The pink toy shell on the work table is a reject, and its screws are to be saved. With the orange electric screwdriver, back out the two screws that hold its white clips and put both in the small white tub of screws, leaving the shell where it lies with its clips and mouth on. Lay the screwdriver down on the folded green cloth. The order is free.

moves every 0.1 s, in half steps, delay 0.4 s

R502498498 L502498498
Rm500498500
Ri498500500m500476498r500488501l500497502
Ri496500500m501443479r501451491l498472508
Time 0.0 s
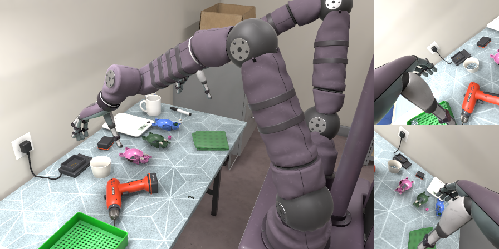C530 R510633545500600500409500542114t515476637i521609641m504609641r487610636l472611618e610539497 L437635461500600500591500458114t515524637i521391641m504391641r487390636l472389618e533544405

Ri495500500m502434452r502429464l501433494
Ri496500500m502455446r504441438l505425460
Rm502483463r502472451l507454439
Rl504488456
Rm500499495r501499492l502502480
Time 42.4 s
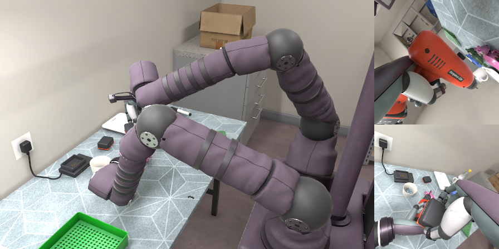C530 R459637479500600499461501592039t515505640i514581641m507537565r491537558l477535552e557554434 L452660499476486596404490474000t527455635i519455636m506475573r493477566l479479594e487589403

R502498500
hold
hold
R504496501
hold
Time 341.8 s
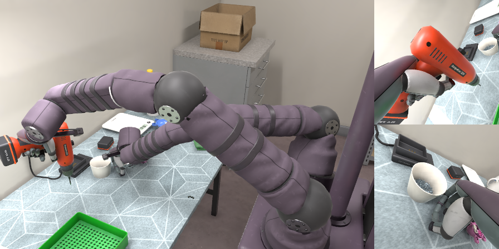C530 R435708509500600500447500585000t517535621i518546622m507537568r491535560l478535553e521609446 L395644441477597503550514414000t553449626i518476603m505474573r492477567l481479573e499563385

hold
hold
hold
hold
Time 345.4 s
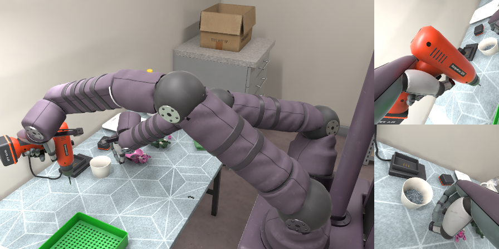C530 R436692510500600500447500585000t517535621i518546623m507536571r491534563l478533556e524597446 L395644441477597503550514414000t553449626i518476603m505474573r492477567l481479573e499563385

hold
hold
hold
hold
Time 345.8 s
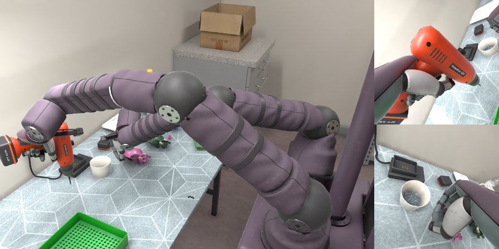C530 R436690510500600500447500585000t517535621i518546623m507536571r491534563l478533556e524595446 L395644441477597503550514414000t553449626i518476603m505474573r492477567l481479573e499563385

hold
hold
hold
hold
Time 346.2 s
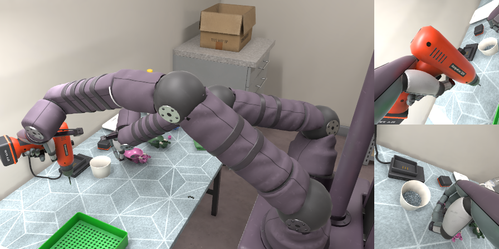C530 R436690510500600500447500585000t517535621i518546623m507536571r491534563l478533556e524595446 L395644441477597503550514414000t553449626i518476603m505474573r492477567l481479573e499563385

hold
hold
hold
hold
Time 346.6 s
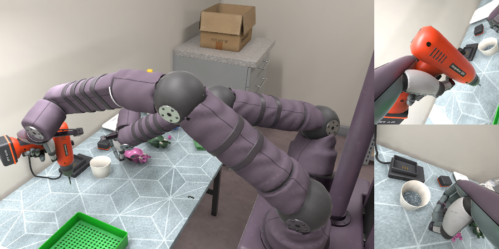C530 R436690510500600500447500585000t517535621i518546623m507536571r491534563l478533556e524595446 L395644441477597503550514414000t553449626i518476603m505474573r492477567l481479573e499563385

hold
hold
hold
hold
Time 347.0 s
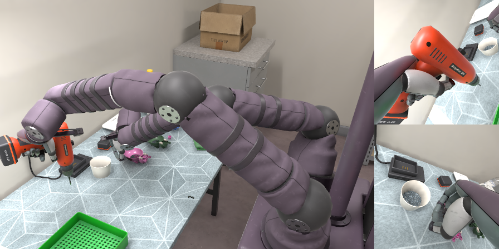C530 R436690510500600500447500585000t517535621i518546623m507536571r491534563l478533556e524595446 L395644441477597503550514414000t553449626i518476603m505474573r492477567l481479573e499563385

hold
hold
hold
hold
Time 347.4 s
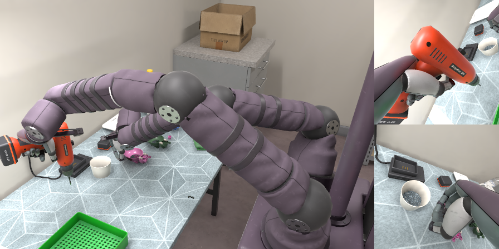C530 R436690510500600500447500585000t517535621i518546623m507536571r491534563l478533556e524595446 L395644441477597503550514414000t553449626i518476603m505474573r492477567l481479573e499563385

hold
hold
hold
hold
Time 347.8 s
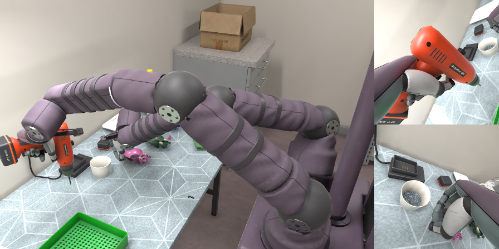C530 R436690510500600500447500585000t517535621i518546623m507536571r491534563l478533556e524595446 L395644441477597503550514414000t553449626i518476603m505474573r492477567l481479573e499563385

R500498500
R494498499
R486498500
R476498499
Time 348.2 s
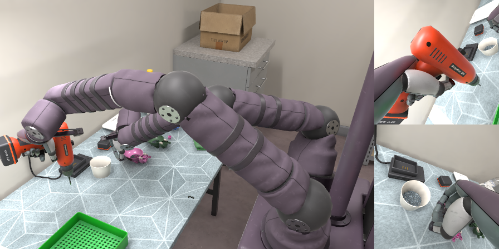C530 R436690510500600500447500585000t517535621i518546623m507536571r491534563l478533556e524595446 L395644441477597503550514414000t553449626i518476603m505474573r492477567l481479573e499563385

R466498498
R459496497
R455496496
R453498498
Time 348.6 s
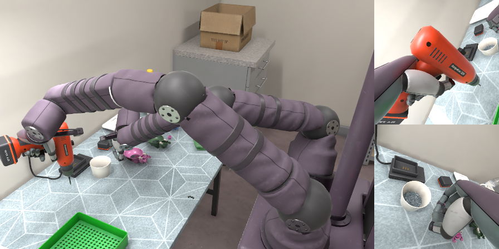C530 R435690510500600500447500585000t517535621i518546623m507536571r491534563l478533556e524596446 L395644441477597503550514414000t553449626i518476603m505474573r492477567l481479573e499563385

R455500496
R459500497
R465502496
R472504500
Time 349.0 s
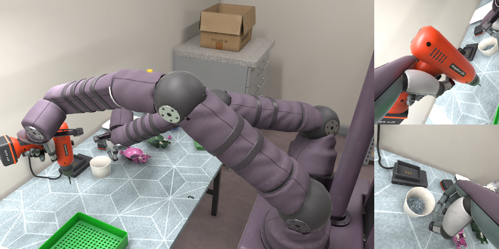C530 R429690509500600500447500585000t517535621i518546623m507536571r491534563l478533556e522600450 L395644441477597503550514414000t553449626i518476603m505474573r492477567l481479573e499563385

R478506501
R484508500
R490506499
R494504499
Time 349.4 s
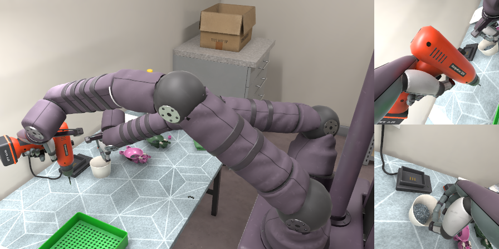C530 R422690509500600500447500585000t517535621i518546623m507536571r491534563l478533556e520606454 L395644441477597503550514414000t553449626i518476603m505474573r492477567l481479573e499563385

hold
hold
hold
hold
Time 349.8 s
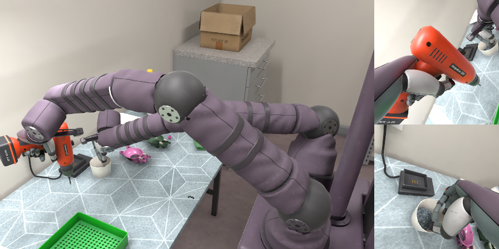C530 R419691509500600500447500585000t517535621i518546623m507536571r491534563l478533556e519611457 L395644441477597503550514414000t553449626i518476603m505474573r492477567l481479573e499563385

hold
hold
hold
hold
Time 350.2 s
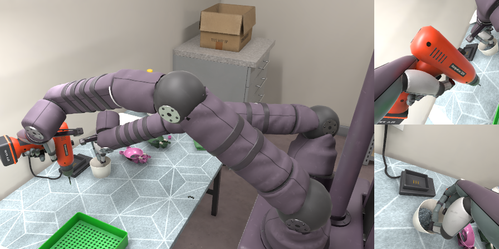C530 R418692509500600500447500585000t517535621i518546623m507536571r491534563l478533556e519612457 L395644441477597503550514414000t553449626i518476603m505474573r492477567l481479573e499563385

hold
hold
hold
hold
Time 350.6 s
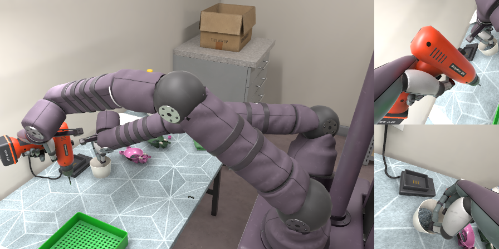C530 R418692509500600500447500585000t517535621i518546623m507536571r491534563l478533556e519612457 L395644441477597503550514414000t553449626i518476603m505474573r492477567l481479573e499563385

hold
hold
hold
hold
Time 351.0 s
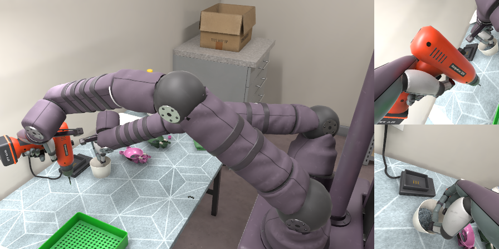C530 R418692509500600500447500585000t517535621i518546623m507536571r491534563l478533556e519612457 L395644441477597503550514414000t553449626i518476603m505474573r492477567l481479573e499563385

Rt499501500
Ri500499499
Rt500499500i500501500
Rt500497500i500503500
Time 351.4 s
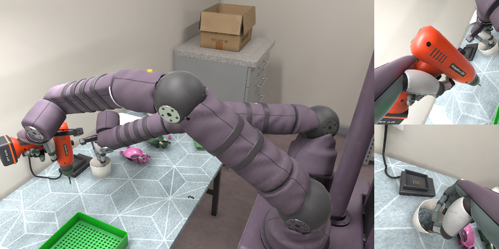C530 R418692509500600500447500585000t517535621i518546623m507536571r491534563l478533556e519612457 L395644441477597503550514414000t553449626i518476603m505474573r492477567l481479573e499563385

Rt500495500i499505500
Rt499490500i498512500m500500502r500499503l500499502
Rt499493500m500498504r500498505l500499504
Rt499495500i499507500m500499506r500498505l500499505
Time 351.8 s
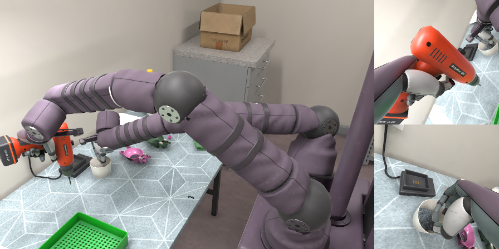C530 R418692509500600500447500585000t517535621i518547623m507536571r491534563l478533556e519612457 L395644441477597503550514414000t553449626i518476603m505474573r492477567l481479573e499563385

Rm500500505r500499504
Rm499501504l500499502
Rr500500502
Rl500500501
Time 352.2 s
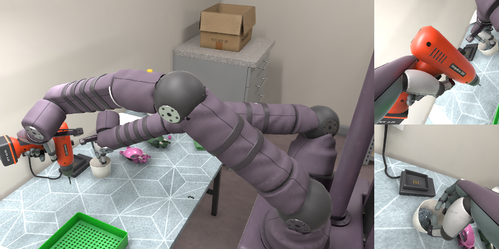C530 R418692509500600500447500585006t516526621i516557623m507535574r491533565l478533558e519612457 L395644441477597503550514414000t553449626i518476603m505474573r492477567l481479573e499563385

Rm500500501
hold
hold
hold
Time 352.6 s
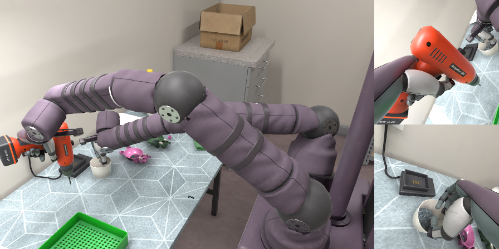C530 R418692509500600500447500585008t516525621i516560623m506535579r491532569l478532562e519612457 L395644441477597503550514414000t553449626i518476603m505474573r492477567l481479573e499563385

hold
hold
hold
hold
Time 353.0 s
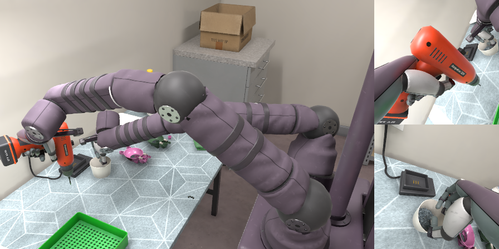C530 R418692509500600500447500585008t516525621i516560623m506535580r491532570l478532563e519612457 L395644441477597503550514414000t553449626i518476603m505474573r492477567l481479573e499563385

hold
hold
hold
hold
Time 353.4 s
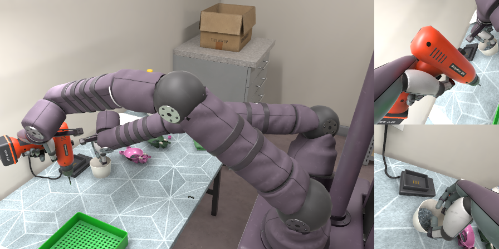C530 R418692509500600500447500585008t516525621i516560623m506535580r491532570l478532563e519612457 L395644441477597503550514414000t553449626i518476603m505474573r492477567l481479573e499563385

hold
hold
hold
hold
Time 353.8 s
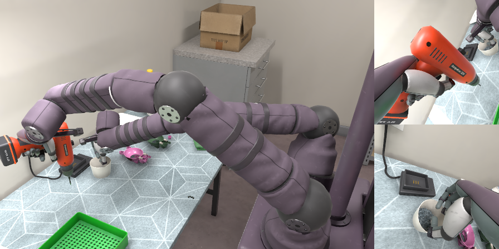C530 R418692509500600500447500585008t516525621i516560623m506535580r491532570l478532563e519612457 L395644441477597503550514414000t553449626i518476603m505474573r492477567l481479573e499563385

hold
hold
hold
hold
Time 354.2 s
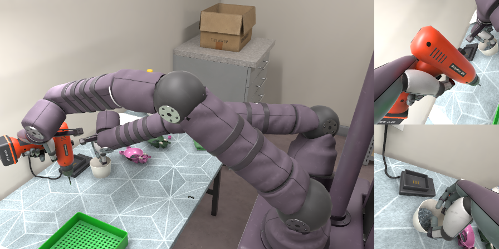C530 R418692509500600500447500585008t516525621i516560623m506535580r491532570l478532563e519612457 L395644441477597503550514414000t553449626i518476603m505474573r492477567l481479573e499563385

hold
hold
hold
hold
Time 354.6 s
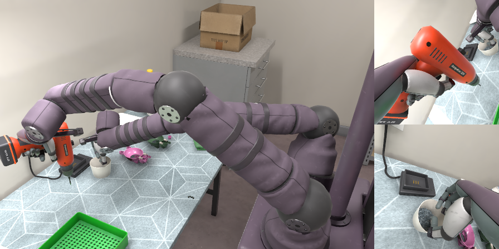C530 R418692509500600500447500585008t516525621i516560623m506535580r491532570l478532563e519612457 L395644441477597503550514414000t553449626i518476603m505474573r492477567l481479573e499563385

hold
hold
hold
hold
